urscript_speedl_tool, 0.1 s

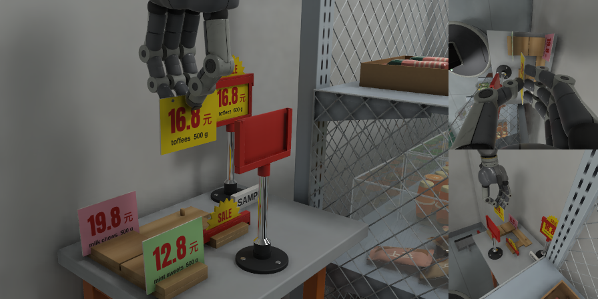R -46 105 644, -9 99 7, -72 -11 68, 0, tips 0 -10 175, 30 9 178, 0 10 177, -30 10 177. Base. Camera 363, 0 28 96, 100 0 0

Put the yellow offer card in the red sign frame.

speedl(in_tool([-0.149, -0.118, -0.143, 0.00, 0.00, 0.00]), a=5)
rq_move(255)
set_thumb([0.000, 0.000, 0.000])
set_index([0.000, 0.000, 0.000])
set_middle([0.000, 0.000, 0.000])
set_ring([0.000, 0.000, 0.000])
set_base([0.000, 0.000, 0.00])
